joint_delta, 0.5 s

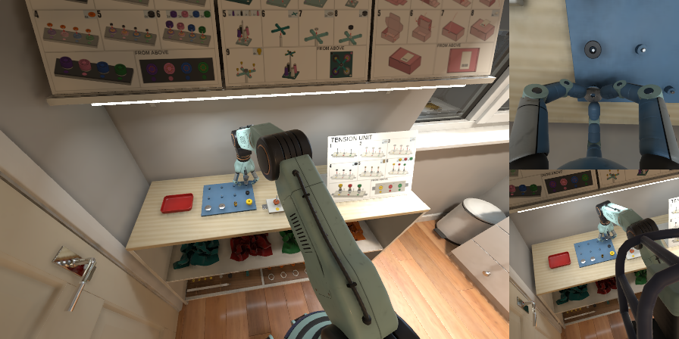R joints 4 51 62 -1 62 -47, 624 -45 26, -4 -1 -100, 73 68 -4, 22, tips 0 -21 132, 15 9 132, -15 9 132. Torso joints 287. Base. Head -25 42. Camera 48 175 666, 67 -31 -67, -42 -91 0

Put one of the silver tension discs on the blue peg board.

R499508500498493501485t500504497i497498497m504498498 B500500500
